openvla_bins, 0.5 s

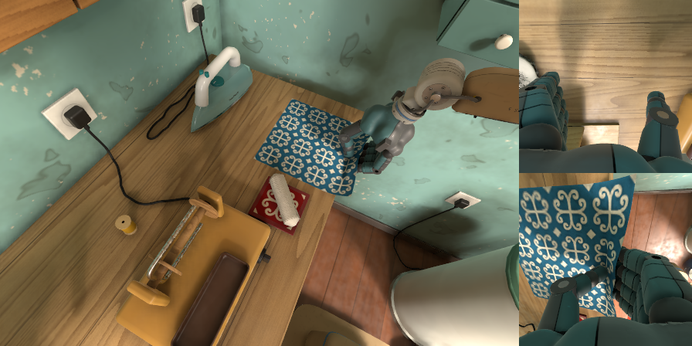R 264 -56 682, -27 41 87, 85 52 2, 0, tips 0 -9 175, 43 14 182, 14 14 182, -14 14 182, -43 14 182. L -368 393 298, -8 50 86, 45 -75 48, 156, tips 0 97 180, 43 -93 183, 14 -93 183, -14 -93 183, -43 -93 183. Camera 558, 7 -51 -86

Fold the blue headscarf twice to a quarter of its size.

128 127 126 122 140 120 0 128 137 125 128 124 127 128 124 127 128 124 127 128 124 127 128 128 128 128 128 128 255 128 128 128 128 128 128 128 128 128 128 128 128 128 128 128
